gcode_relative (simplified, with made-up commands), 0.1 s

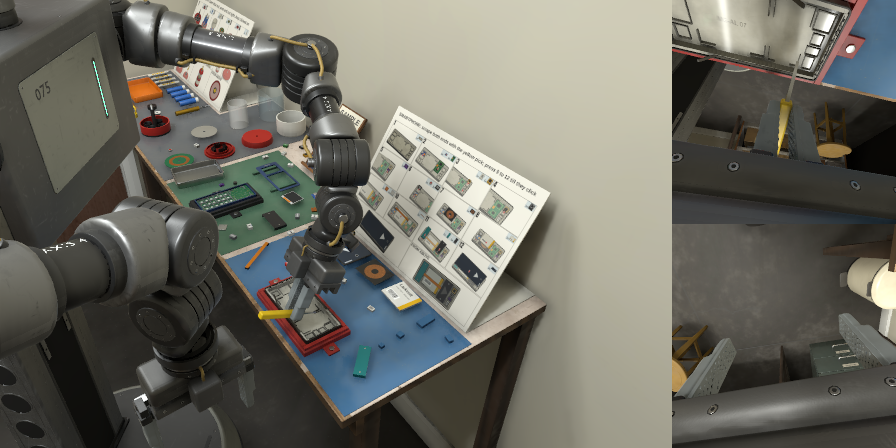R 400 -329 179, 0 0 -100, 73 68 0, 110. L 456 -29 79, -34 -28 -90, 64 -77 0, 11. Base. Camera 613 -728 797, -10 80 -60, 99 12 0

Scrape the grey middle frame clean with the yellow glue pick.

T2 G91 G1 X-0.9 Y-10.2 Z-0.9 A-2.3 B2.9 C0.0 S0.0
